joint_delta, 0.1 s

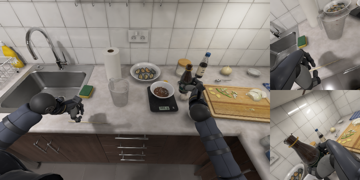R joints 26 12 -31 93 -22 -38 121, 693 -61 193, 69 68 -25, 71 -70 9, 42, tips 17 18 124, 21 73 125, 4 78 126, -13 81 122, -27 84 110. L joints -29 54 23 131 46 -74 49, 376 384 100, -6 -22 -97, -92 -38 14, 3, tips 18 -33 105, 19 -59 106, 6 -43 73, -10 -40 65, -21 -39 59. Torso joints 831. Base. Head 18 45. Camera 127 27 635, 67 22 -71, 32 -95 0

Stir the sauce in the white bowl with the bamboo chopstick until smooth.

R446514464584478476538485t503544483i499473492m501484495r501495499l500500500 L455500535460470567406505t500503501i499496501m500500502r500500501l500500500 B500500500
